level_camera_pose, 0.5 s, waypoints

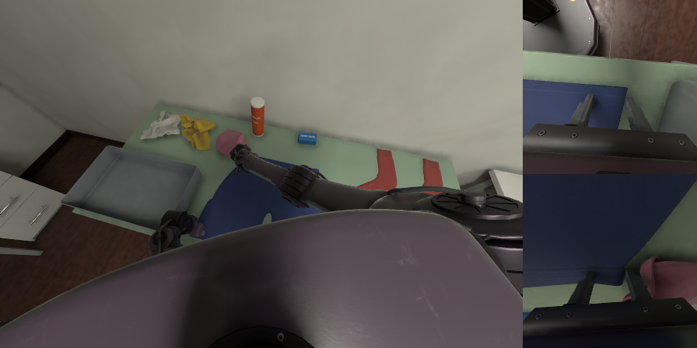R -64 789 513, 12 88 46, -97 0 26, 50. L -283 792 134, 0 100 1, -97 0 25, 50. Base. Head -15 62. Camera 807, 0 88 47, 100 0 0
R484697378512588546403500526050 L429698284500600501403500525050 B500500500 E500500

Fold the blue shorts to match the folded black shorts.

R484698379512588546404500526048 L429699283500600500403500525050 E501500
